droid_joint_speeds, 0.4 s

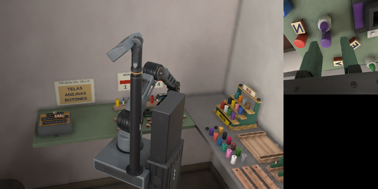R joints 97 38 94 1 49 -133, 1 -491 79, 1 1 -100, 58 -82 0, 33. Torso joints 526. Base. Camera -564 1139 1095, 39 -79 -47, -89 -45 3

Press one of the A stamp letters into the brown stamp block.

[0.23, 0.50, -0.71, 0.00, 0.22, -0.20, 0.65, 0.000, 0.000, 0.000, 0.000]
